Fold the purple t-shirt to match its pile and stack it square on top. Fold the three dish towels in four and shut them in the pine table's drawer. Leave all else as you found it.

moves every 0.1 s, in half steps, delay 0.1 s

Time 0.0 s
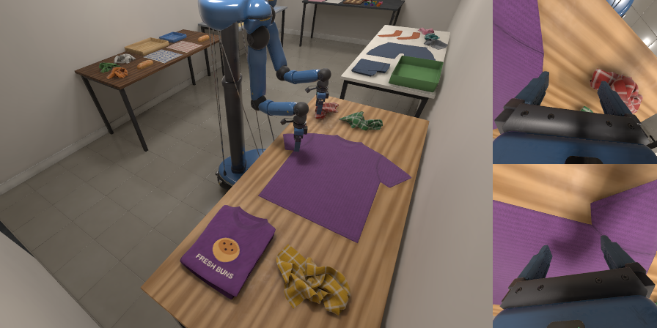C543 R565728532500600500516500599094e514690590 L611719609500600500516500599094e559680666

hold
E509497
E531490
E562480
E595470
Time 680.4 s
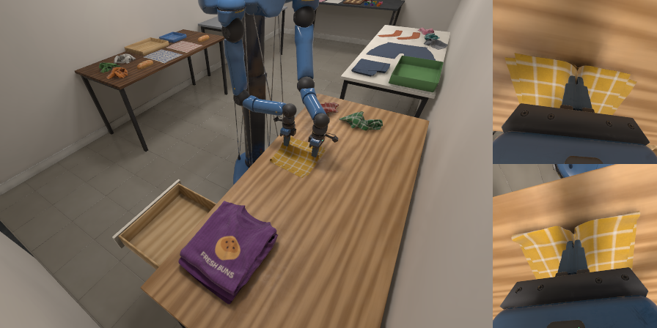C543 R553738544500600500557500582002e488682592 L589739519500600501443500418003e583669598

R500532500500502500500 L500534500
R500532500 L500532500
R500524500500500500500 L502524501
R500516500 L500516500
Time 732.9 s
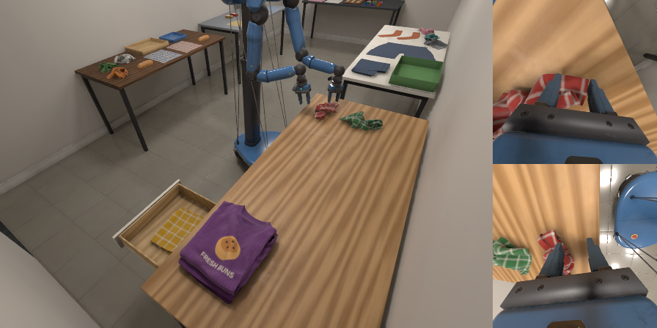C543 R596724639522597486418526550044e507682671 L657745678500600500599500512051e601675734

hold
hold
L500502500
L500504500
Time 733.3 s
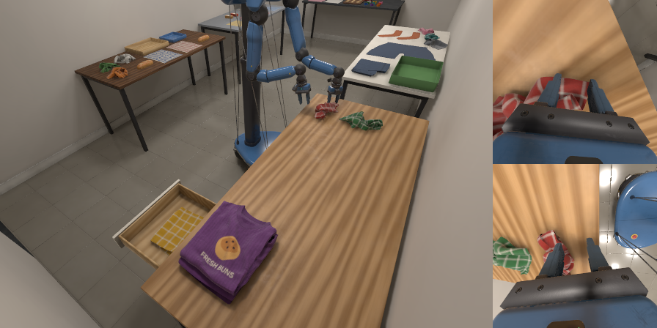C543 R595724639522597486418526550044e507682671 L657747678500600500599500512051e601675734

L500504500
L500504500
L500504500
L500506500500500500497
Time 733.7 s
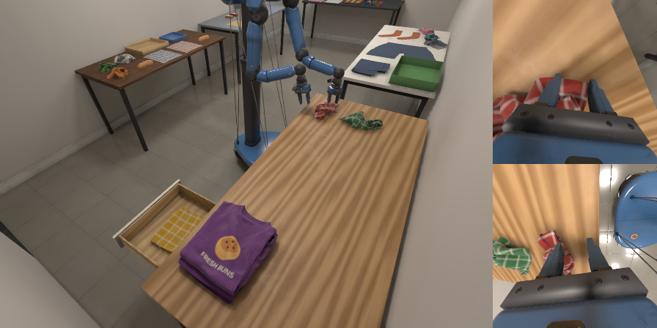C543 R595724639522597486418526550044e507682671 L657748678500600500599500512051e601675734

L498506501500500500490
hold
hold
L501506502500500500503
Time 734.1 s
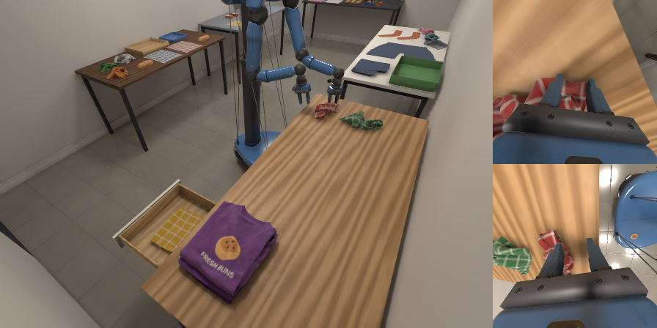C543 R595724639522596486418526550044e507681671 L657748678500600499599500512042e601675734

L501506502500500500496
hold
hold
hold
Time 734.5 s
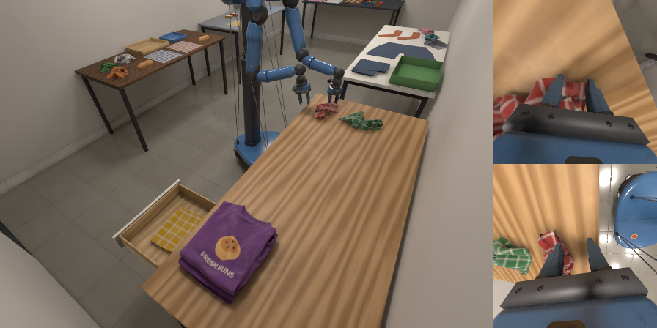C543 R595724639522597486418526550044e507682671 L657748678500600499599500512038e601675734

L499506503502500499494
hold
hold
L499508503
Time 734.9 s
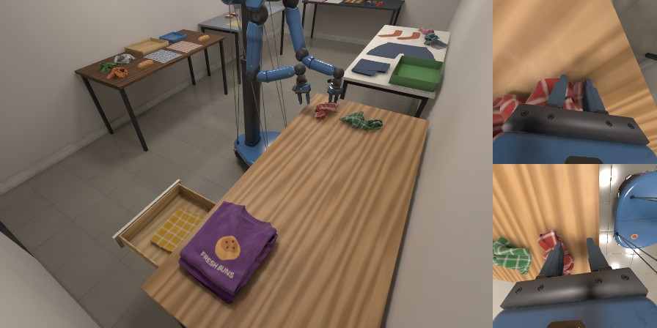C543 R595724639522597486418526550044e507682671 L657748678500600499599500512032e601675734

L499508503501500502494
hold
hold
hold
L499506503502500499494
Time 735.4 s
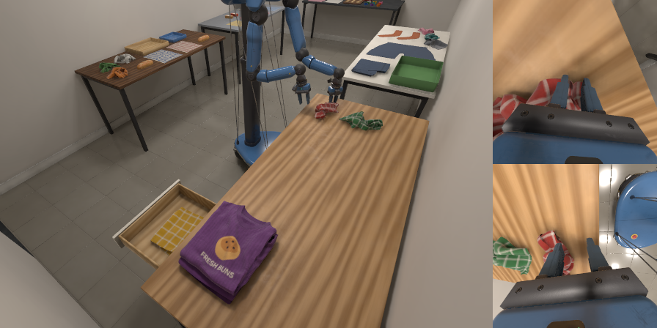C543 R595724639522596486418526550044e507682671 L657748678500600499599500512026e601675733

hold
hold
hold
L498508501500500500495
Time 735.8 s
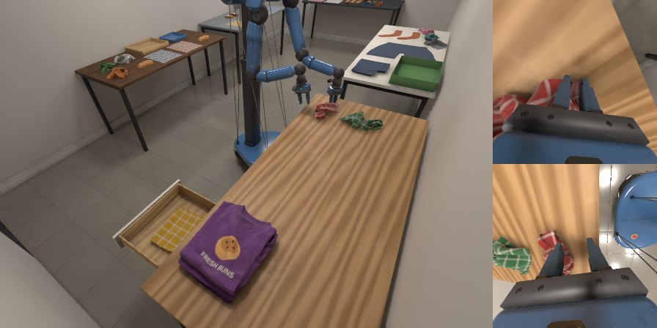C543 R595724639522597486418526550044e507682671 L657748678500600500599500512021e601675734

hold
L499506503
hold
L501506502503500501494
hold
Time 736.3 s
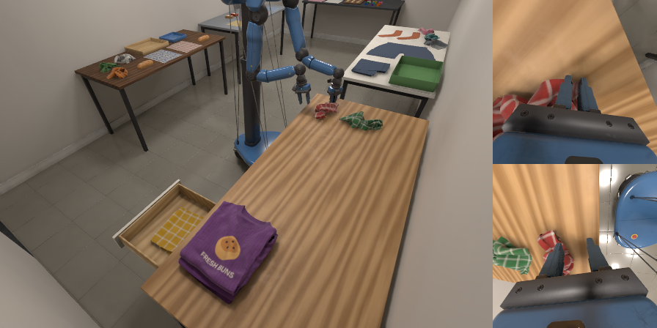C543 R595724639522597486418526550044e507682671 L657748678500600499599500512016e601675734

L499506503500500500500
hold
L499506503500500500497
hold
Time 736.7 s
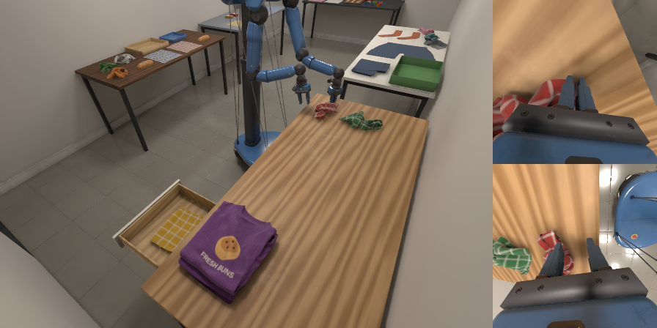C543 R595724639522597486418526550044e507682671 L657748678500600499599500512006e601675734

hold
hold
L499508503503500501495
hold
L498506501
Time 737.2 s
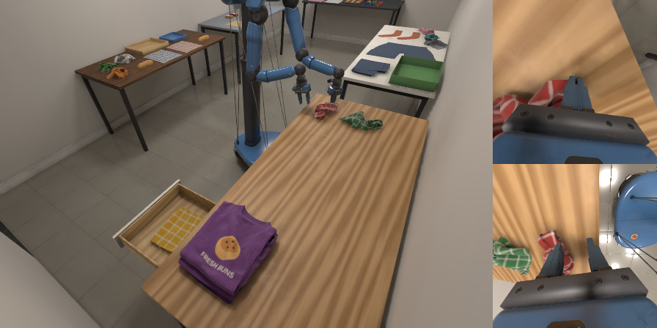C543 R595724639522596486418526550044e507682671 L657748678500600500599500512003e601675733

L498506501500500500500
hold
hold
hold
hold
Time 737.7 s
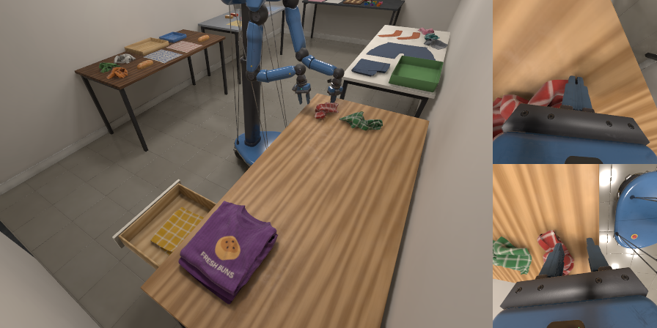C543 R595724639522597486418526550044e507682671 L657748678500600499599500512003e601675734

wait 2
R497500495500500500503 L498488501500502500500
R493498490500502500504 L498468501499504498500
R489496483499504498500 L498446501498508494500
R486494478499504498506 L497430499498510494500
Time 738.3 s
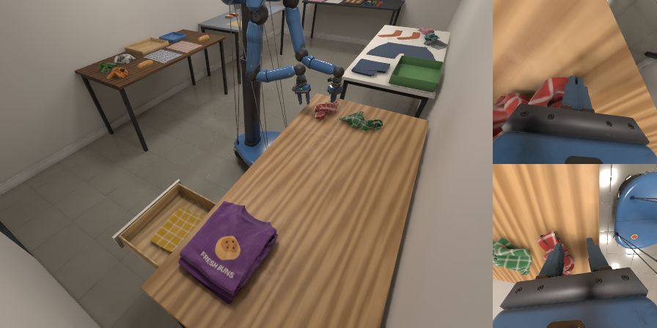C543 R595724638522597486418526551044e507682671 L657745678501600499599499510003e600676735

R486494478499504498500 L496424498497512492500
R485494477501502497503 L495426496496514491500
R486492476501500494500 L494426494494516487500
R488490474503500493500 L495426492493520483500
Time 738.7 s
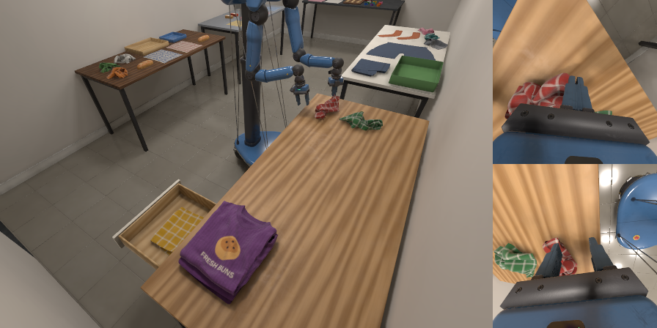C543 R591722633524596486420528553053e506681673 L656729678507600496600493501003e597677737

R485488474504500492500 L493426490494524480500
R482486473506500491505 L492426488494524480500
R485488474506498491500 L491426487494522480500
R488488474503498491500 L490426485494522480500
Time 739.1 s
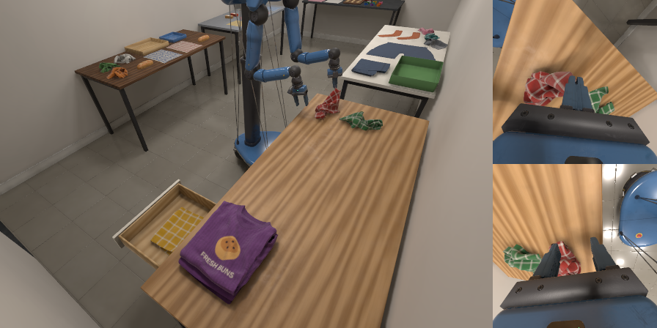C543 R588720627530595489422531554058e505681676 L655712675520597488597478485003e593679740

R489488476503500491500 L490428485494522480500
R490488478506500491504 L493426486494520480500
R491490479507498493500 L493424486495518477500
R492490481507498493500 L494424487494516476500
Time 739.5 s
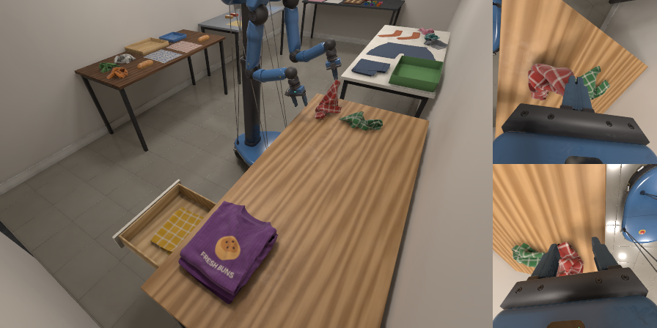C543 R586717621537593494424534555062e507681678 L652693672534591479587460470003e590679740

R492492481509498492500 L494426487494516476500
R495492482509498492500 L495424484495516474500
R496490483507498493500 L495424484495514474500
R496490483506498491503 L494428487495514477500
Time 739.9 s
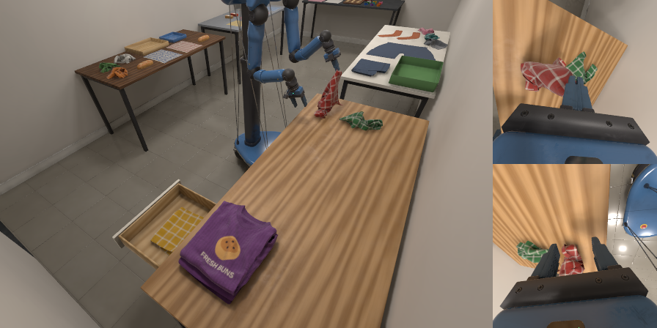C543 R584715618542591500425535555062e510681677 L651678669546584471575445463003e589679738

R497494488506500494500 L495442489495512482500
R500496493505500497500 L497458492498508487500
L501478497
R499498498 L499494498499502498500
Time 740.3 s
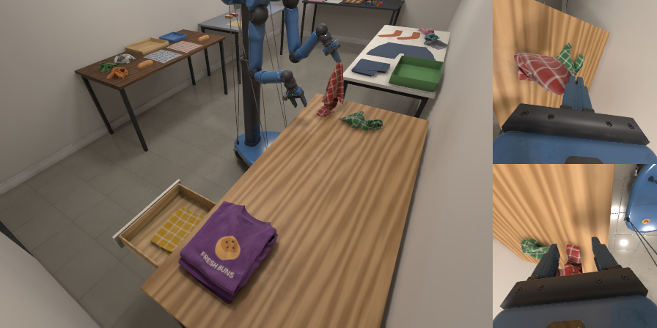C543 R584714615547588505426536557065e512682675 L650665667555575464563434458003e590678735

hold
R500500500
hold
hold
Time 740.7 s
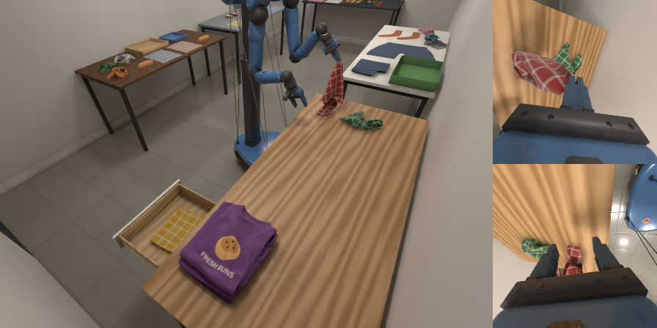C543 R584714615547588505426536557065e512682675 L650664666555575463562434458003e590678735

hold
hold
hold
hold
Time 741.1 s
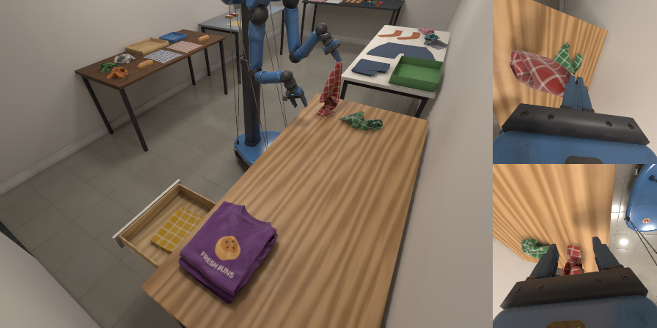C543 R584714615547588505426536557065e512682675 L650664666555575463562434458003e590678736

hold
hold
hold
hold
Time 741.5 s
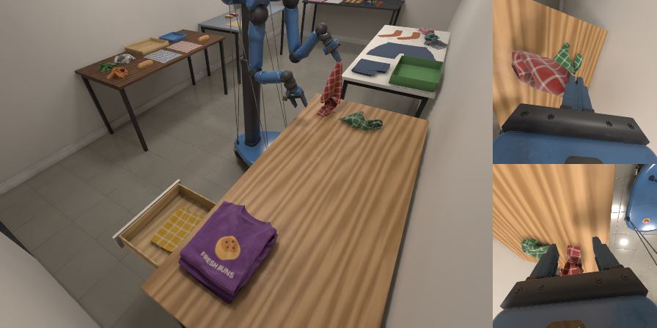C543 R584714615547588505426536556065e512682675 L650665666555575463562434458003e590678736

hold
hold
hold
hold
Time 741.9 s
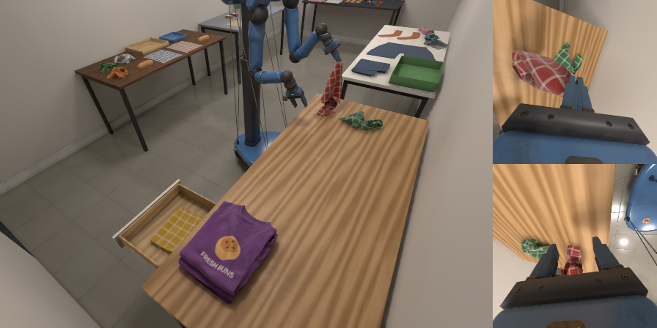C543 R584714615547588505426536557065e512682675 L650665666555575463562434458003e590678736

hold
hold
hold
hold
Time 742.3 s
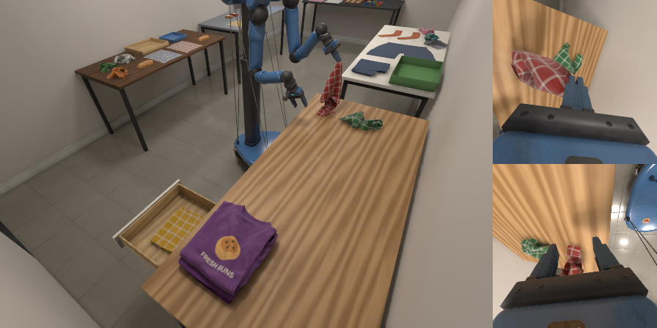C543 R584714615547588505426536557065e512682675 L650665666555575463562434458003e590678736

hold
hold
hold
hold
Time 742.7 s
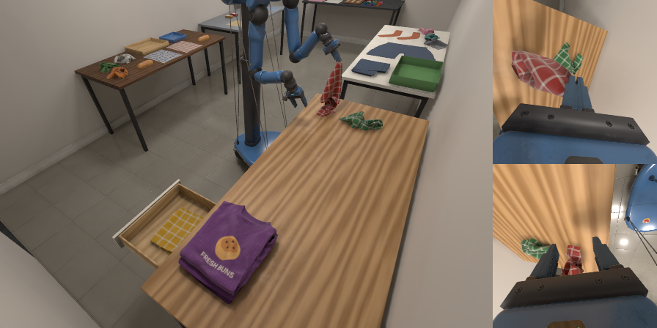C543 R584714615547588505426536557065e512682675 L650665666555575463562434458003e590678736

hold
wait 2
B500499500
B499497500
L500500500 B497495500
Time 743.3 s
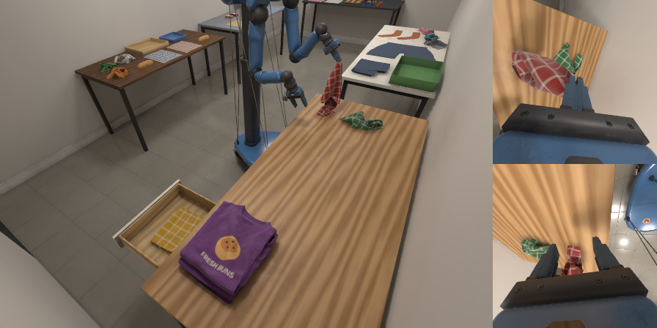C543 R584714614547588505426536556065e512682675 L650665666555575463562434458003e589678735

B495491500
B493488500
B491484500
B490481499
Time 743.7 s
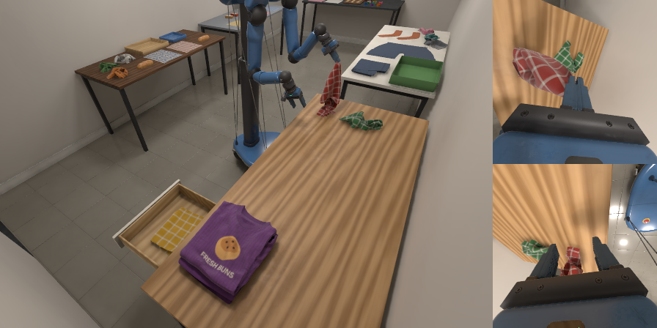C543 R580714613547588505426536556065e508682673 L647665665555575463562434458003e586678734

B488478499
B487476500
B485473500
B484470500
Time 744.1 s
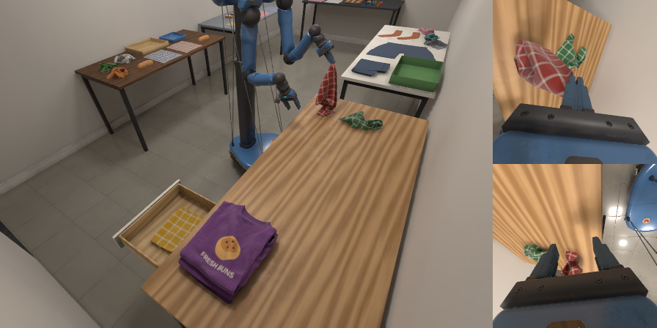C543 R570714607547588505426536557065e499682668 L637665659555575463562434458003e576678728

B483467499
B482465499
B480464499
B479462500
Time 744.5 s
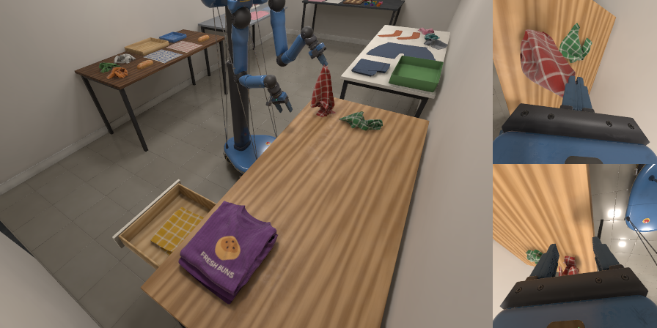C543 R556714599547588504426536557065e484682660 L622665651555575463562434458003e562678720

B478460500
B477458500
B477457499
B477456499
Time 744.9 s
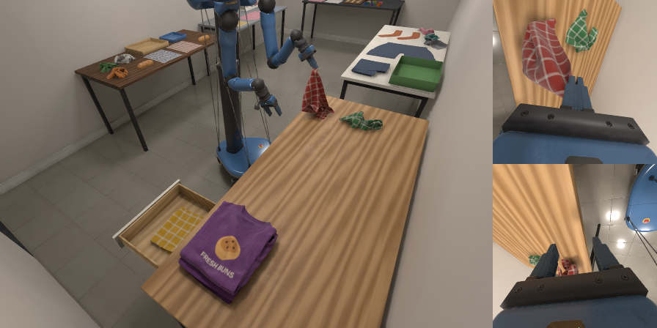C543 R538714590547588504426536557065e466682651 L604665642555575463562434458003e544678711

B476456499
B475455500
B476455500
B476455499
